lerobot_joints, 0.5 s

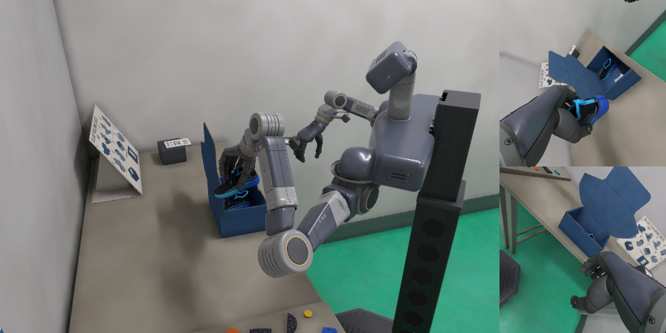R joints 79 80 -66 124 102 -79 -11, 355 -199 133, 0 0 -100, 57 82 0, 50, tips 15 14 124, 21 79 125, 4 80 125, -13 80 122, -27 82 109. L joints 75 89 -40 114 98 -98 -9, 392 284 257, 21 22 -95, -73 69 0, 24, tips 15 -26 124, 21 -66 125, 4 -66 125, -12 -63 121, -27 -64 109. Torso joints 471. Base. Camera -124 1134 816, 43 -78 -46, -88 -48 -2
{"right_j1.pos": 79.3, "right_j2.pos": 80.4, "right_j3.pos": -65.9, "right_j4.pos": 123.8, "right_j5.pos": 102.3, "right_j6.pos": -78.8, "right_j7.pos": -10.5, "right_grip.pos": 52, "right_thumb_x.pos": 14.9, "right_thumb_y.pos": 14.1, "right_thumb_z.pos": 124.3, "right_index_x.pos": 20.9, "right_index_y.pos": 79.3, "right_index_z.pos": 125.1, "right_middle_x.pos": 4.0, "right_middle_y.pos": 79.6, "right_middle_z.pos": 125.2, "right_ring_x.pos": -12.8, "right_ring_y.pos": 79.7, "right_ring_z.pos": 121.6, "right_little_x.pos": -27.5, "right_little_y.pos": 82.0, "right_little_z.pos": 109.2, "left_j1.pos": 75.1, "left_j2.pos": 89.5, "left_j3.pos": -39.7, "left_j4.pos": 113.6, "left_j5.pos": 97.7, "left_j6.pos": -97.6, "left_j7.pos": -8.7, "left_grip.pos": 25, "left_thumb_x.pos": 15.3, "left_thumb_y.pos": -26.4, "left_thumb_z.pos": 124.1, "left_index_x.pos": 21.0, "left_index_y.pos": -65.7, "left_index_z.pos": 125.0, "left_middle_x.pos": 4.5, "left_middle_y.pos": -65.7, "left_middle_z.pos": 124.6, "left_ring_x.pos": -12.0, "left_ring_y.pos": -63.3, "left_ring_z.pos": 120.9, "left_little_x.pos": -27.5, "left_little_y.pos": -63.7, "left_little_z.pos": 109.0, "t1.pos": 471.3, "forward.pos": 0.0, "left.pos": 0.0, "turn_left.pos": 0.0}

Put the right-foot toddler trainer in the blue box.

{"right_j1.pos": 79.4, "right_j2.pos": 80.3, "right_j3.pos": -66.0, "right_j4.pos": 123.8, "right_j5.pos": 102.2, "right_j6.pos": -78.7, "right_j7.pos": -10.6, "right_grip.pos": 52, "right_thumb_x.pos": 14.8, "right_thumb_y.pos": 14.2, "right_thumb_z.pos": 124.3, "right_index_x.pos": 21.0, "right_index_y.pos": 79.8, "right_index_z.pos": 124.8, "right_middle_x.pos": 4.0, "right_middle_y.pos": 79.7, "right_middle_z.pos": 125.2, "right_ring_x.pos": -12.8, "right_ring_y.pos": 79.7, "right_ring_z.pos": 121.8, "right_little_x.pos": -27.6, "right_little_y.pos": 81.7, "right_little_z.pos": 109.3, "left_j1.pos": 58.2, "left_j2.pos": 99.2, "left_j3.pos": -54.7, "left_j4.pos": 122.3, "left_j5.pos": 85.0, "left_j6.pos": -89.6, "left_j7.pos": 18.9, "left_grip.pos": 10, "left_thumb_x.pos": 15.0, "left_thumb_y.pos": -40.6, "left_thumb_z.pos": 120.7, "left_index_x.pos": 20.7, "left_index_y.pos": -57.4, "left_index_z.pos": 122.8, "left_middle_x.pos": 4.2, "left_middle_y.pos": -62.2, "left_middle_z.pos": 123.6, "left_ring_x.pos": -12.6, "left_ring_y.pos": -62.2, "left_ring_z.pos": 120.6, "left_little_x.pos": -27.6, "left_little_y.pos": -63.6, "left_little_z.pos": 109.0, "t1.pos": 472.0, "forward.pos": 0.1, "left.pos": 0.0, "turn_left.pos": 0.0}
